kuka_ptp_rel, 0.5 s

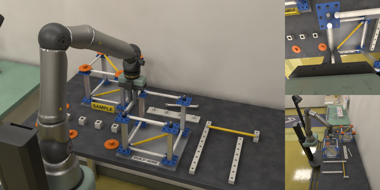R joints -8 8 -31 116 5 57 -25, 419 -139 214, -1 0 -100, 0 -100 0, 11. Torso joints 530. Base. Camera -714 -633 1032, 78 31 -54, 36 -93 -2

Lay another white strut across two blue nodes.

PTP_REL {A1 0.26, A2 0.79, A3 0.12, A4 0.71, A5 0.54, A6 -1.37, A7 -0.49}
GRIP(0.0)
